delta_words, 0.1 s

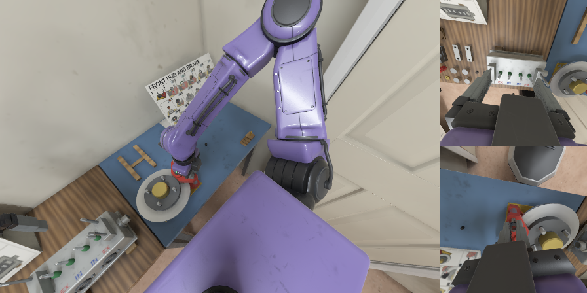R -109 522 227, 0 100 0, -34 0 -94, 14. L -485 416 1, 0 100 0, 70 0 72, 94. Base. Head -46 56. Camera 660, 0 83 56, 100 0 0

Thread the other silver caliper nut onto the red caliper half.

R down 2 away 1 tipaway 0 close 6 L right 0 B500500500 E501500
